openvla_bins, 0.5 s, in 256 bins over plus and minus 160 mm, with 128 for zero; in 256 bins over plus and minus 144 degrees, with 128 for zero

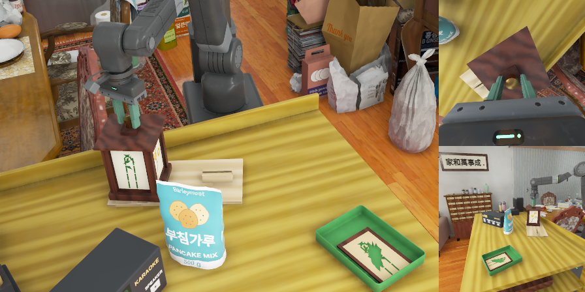R -226 -64 1466, 7 80 60, -84 -27 46, 36. Camera 1906, -8 -80 -60

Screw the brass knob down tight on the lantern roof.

129 128 128 128 133 131 45
